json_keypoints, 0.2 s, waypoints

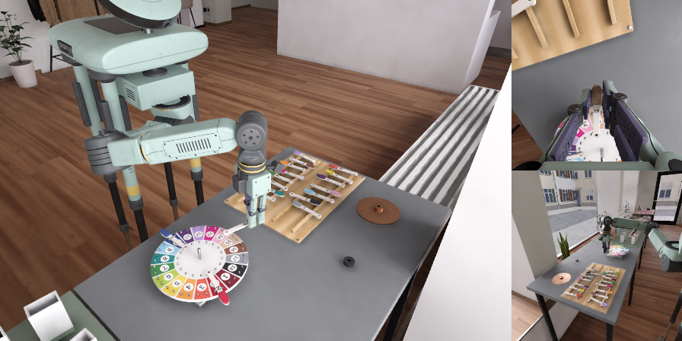R 690 -68 89, 0 0 -100, 98 -18 0, 17. Base. Camera 1204 -535 690, -61 57 -55, 68 73 -1
{"arm": {"points": [690.1, -68.2, 209.2, 672.3, -64.4, 89.2, 708.4, -70.9, 89.2]}, "base": [0.0, 0.0, 0.000]}

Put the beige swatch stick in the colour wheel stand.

{"arm": {"points": [683.8, -89.6, 201.2, 667.0, -88.6, 81.3, 699.6, -91.0, 81.2]}, "base": [-0.1, 0.0, 0.000]}
